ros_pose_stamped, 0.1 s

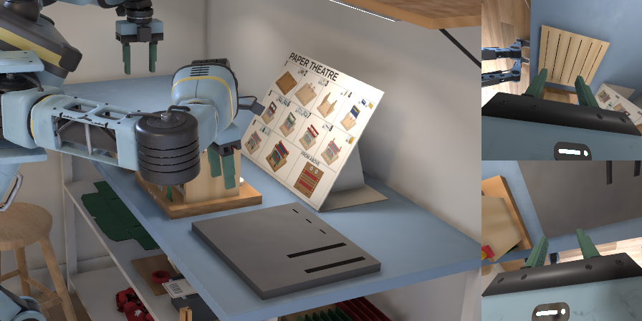R 463 -259 924, 14 1 -99, 7 -100 0, 55. L 449 302 1002, -1 0 -100, 100 6 -1, 55. Base. Camera -74 -1633 1535, 36 86 -36, 93 -37 3
right_pose: {position: {x: 0.4631, y: -0.2590, z: 0.9237}, orientation: {x: -0.997, y: -0.033, z: -0.069, w: 0.002}}
right_gripper: {position: 0.0554}
left_pose: {position: {x: 0.4487, y: 0.3018, z: 1.0023}, orientation: {x: -0.685, y: -0.728, z: 0.001, w: 0.004}}
left_gripper: {position: 0.0545}
base: {forward: 0.0000, left: 0.0000, turn_left: 0.000}

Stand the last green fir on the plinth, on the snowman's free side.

finished: true
